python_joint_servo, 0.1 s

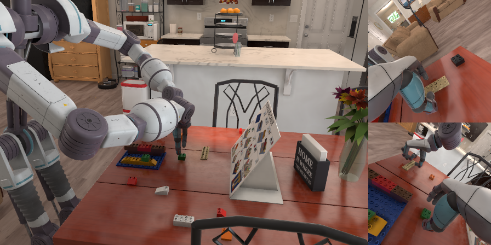R joints 67 11 -82 83 76 -55 -32, 551 255 838, -1 0 -100, -11 99 0, 58, tips 21 19 153, 34 97 155, 10 97 154. L joints 45 74 -70 107 89 -91 -143, 333 468 794, 0 0 -100, 99 11 0, 25, tips 24 -26 133, 25 -90 135, 8 -54 93. Torso joints 551. Base. Camera 905 -962 1452, -25 90 -36, 96 27 1
right.servo_j([1.164, 0.184, -1.424, 1.455, 1.318, -0.961, -0.553])
right.gripper.move(0.058)
right.move_thumb(0.021, 0.019, 0.153)
right.move_index(0.034, 0.097, 0.155)
right.move_middle(0.010, 0.097, 0.154)
left.servo_j([0.790, 1.289, -1.222, 1.863, 1.553, -1.594, -2.492])
left.gripper.move(0.025)
left.move_thumb(0.024, -0.026, 0.133)
left.move_index(0.025, -0.090, 0.135)
left.move_middle(0.008, -0.054, 0.093)
torso.move(0.551)
base.move(0.000, 0.000, 0.000)

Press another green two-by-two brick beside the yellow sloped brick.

right.servo_j([1.154, 0.169, -1.424, 1.418, 1.313, -0.944, -0.577])
right.move_middle(0.009, 0.097, 0.154)
left.gripper.move(0.026)
left.move_thumb(0.024, -0.027, 0.134)
